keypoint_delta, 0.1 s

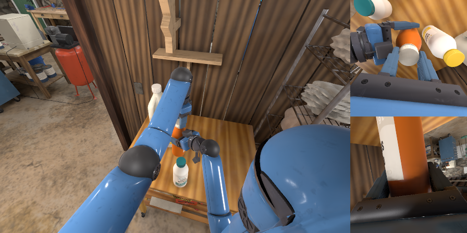R 12 597 488, -54 47 70, -79 0 -61, 75. L 21 492 477, -1 100 1, -49 -1 87, 40. Camera 1641, 0 69 72, 100 0 0

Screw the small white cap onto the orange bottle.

R501498499491500494507500506 L500502499528499499473499503
